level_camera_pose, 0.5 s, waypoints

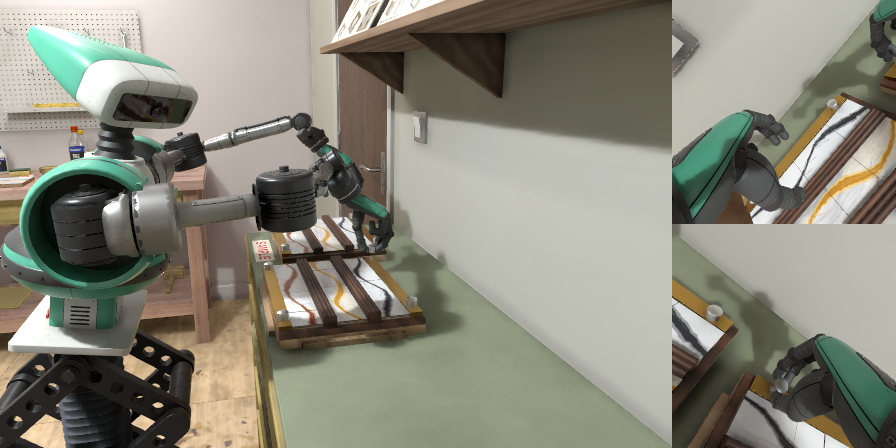R 77 371 1221, 0 100 0, 98 0 21, 15, tips 15 31 125, 24 60 126, 6 62 125, -10 41 60, -22 40 54. L 7 293 1475, 0 100 0, -99 0 11, 65, tips 15 -7 124, 24 -87 125, 6 -87 125, -10 -40 66, -21 -40 59. Base. Camera 463, 0 25 97, 100 2 0
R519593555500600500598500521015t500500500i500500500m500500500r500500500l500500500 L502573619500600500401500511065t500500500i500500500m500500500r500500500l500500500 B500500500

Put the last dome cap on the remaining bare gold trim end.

R519595555503600498598497522000t500504499i500498499m500498499l501500501 L502573619500600501401500510066t500499500l501500498
